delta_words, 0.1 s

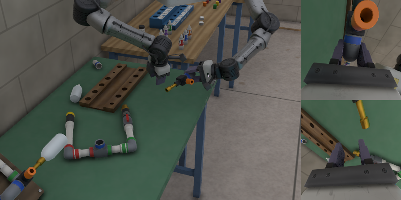R 11 755 1365, -7 93 36, 45 35 -82, 37. L 157 795 1455, -90 29 32, -27 -96 11, 34. Base. Camera 1730, -1 53 84, 100 3 0

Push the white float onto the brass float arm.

R left 68 up 6 away 17 tipaway 2 cw 18 tipleft 11 open 22 L right 0 tipaway 0 close 34 B500500500
